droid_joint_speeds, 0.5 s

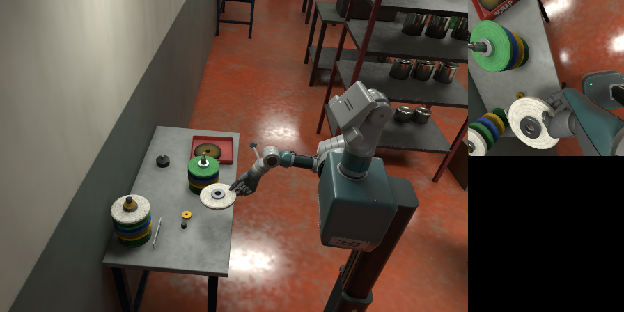R joints -33 38 23 125 53 -64 144, 399 -312 195, 79 52 -33, -15 -35 -92, 8, tips 20 56 115, 22 81 127, 3 76 126, -10 40 66, -22 39 60. Torso joints 856. Base. Camera 315 764 1246, 6 -78 -63, -99 -13 6

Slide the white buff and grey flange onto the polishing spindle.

[0.10, 0.32, 0.38, -0.39, 0.57, -0.16, -0.35, 1.00, 0.000, 0.000, 0.000, 0.000, 0.000, 0.000, 0.000, 0.000, 0.000, 0.000, 0.000, 0.000, 0.000, 0.000, 0.000, 0.000, 0.000, 0.000, 0.000]
